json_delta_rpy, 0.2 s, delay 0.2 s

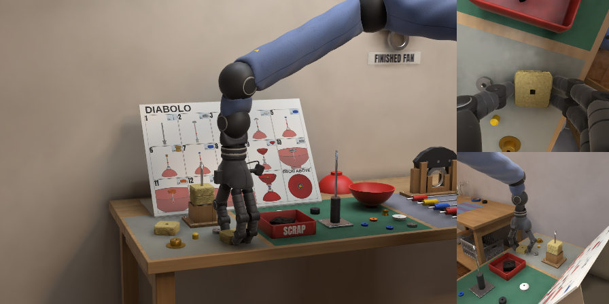R 784 75 25, 1 0 -100, -94 35 -1, 54, tips 0 -39 177, 15 37 178, -15 37 178. Camera -181 1271 487, 62 -76 -17, -77 -63 -1

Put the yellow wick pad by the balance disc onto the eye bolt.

{"arm": {"position": {"x": -0.1, "y": 0.3, "z": 5.6}, "grip": 0.25, "thumb": {"thumb_x": 0.0, "thumb_y": 6.5, "thumb_z": -1.7}, "index": {"index_x": 0.0, "index_y": -4.4, "index_z": -0.8}, "middle": {"middle_x": 0.0, "middle_y": -4.5, "middle_z": -0.8}}}
